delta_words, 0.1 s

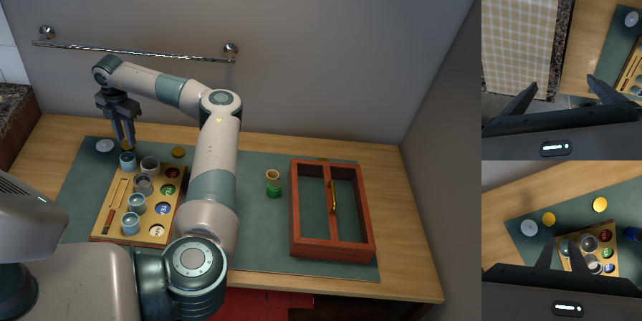R -289 900 907, 3 100 4, 88 -1 -48, 35. L -678 736 720, 0 100 0, 96 0 27, 128. Base. Camera 1015, 6 73 68, 100 -8 0

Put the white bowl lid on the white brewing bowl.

R left 58 down 12 away 38 tipaway 3 ccw 17 tipright 1 close 13 L right 0 B500500500
